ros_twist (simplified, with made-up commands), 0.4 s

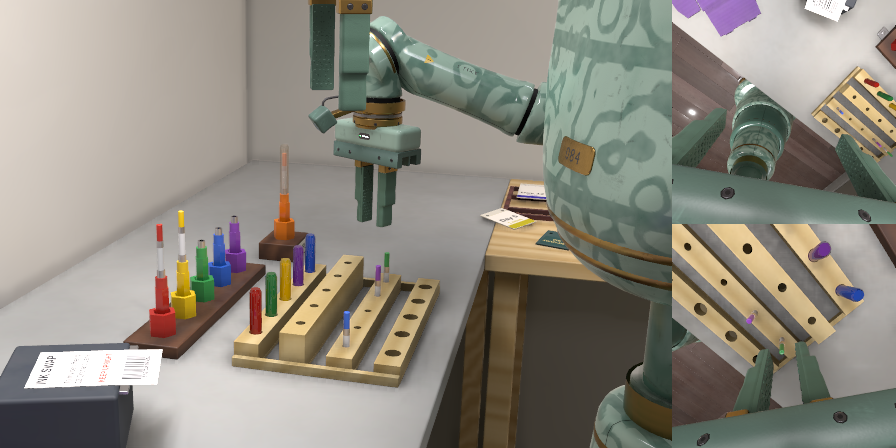R 211 -418 919, 1 1 -100, 56 -83 0, 24. L 346 -42 1139, 0 0 -100, 0 -100 0, 110. Base. Camera 506 709 1238, -20 -94 -28, -98 21 2

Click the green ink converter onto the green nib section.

right_twist: {linear: {x: -0.037, y: -0.008, z: -0.148}, angular: {x: 0.00, y: 0.00, z: 0.00}}
right_gripper: {position: 0.024}
left_twist: {linear: {x: 0.000, y: 0.000, z: 0.000}, angular: {x: 0.00, y: 0.00, z: 0.00}}
left_gripper: {position: 0.110}
cmd_vel: {linear: {x: 0.000, y: 0.000}, angular: {z: 0.000}}
